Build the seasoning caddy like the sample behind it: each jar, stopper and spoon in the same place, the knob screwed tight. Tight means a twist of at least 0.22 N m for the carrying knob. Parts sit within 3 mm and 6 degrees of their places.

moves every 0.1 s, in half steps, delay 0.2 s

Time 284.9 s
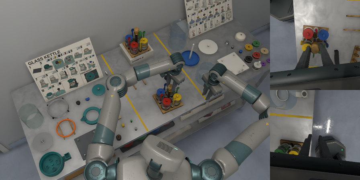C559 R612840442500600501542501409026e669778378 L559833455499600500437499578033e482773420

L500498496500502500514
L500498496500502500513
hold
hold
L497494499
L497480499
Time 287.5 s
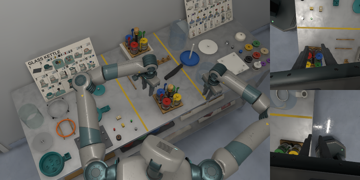C559 R612840442500600501542501409026e669778378 L523815438500600500438500579046e442765418

hold
hold
hold
hold
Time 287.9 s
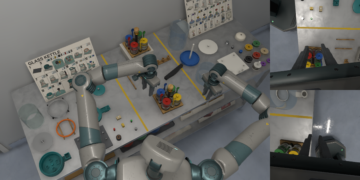C559 R612840442500600501542501409026e669778378 L523815438500600500438500579046e442765418

done
